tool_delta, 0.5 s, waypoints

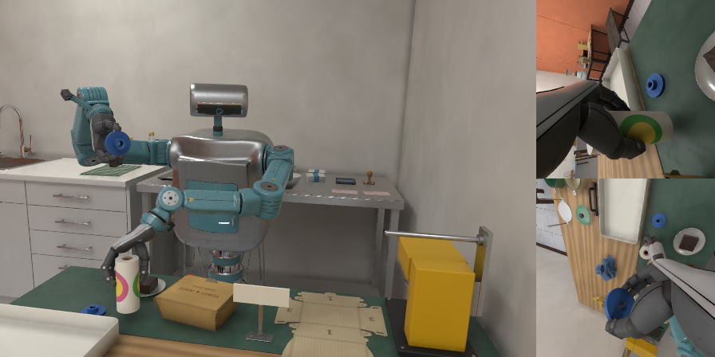R -359 110 954, 70 -2 -71, -6 99 -9, 52, tips 15 15 124, 21 81 125, 4 81 126. L -333 445 923, 13 86 -49, 97 0 25, 47, tips 16 -16 124, 21 -77 125, 4 -78 125. Base. Camera 545, 1 19 98, 100 -3 0

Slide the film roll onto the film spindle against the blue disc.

R499500500500499500486t502525495i499484498m501490498 L481561396490470495485t502474495i499517497m500510498
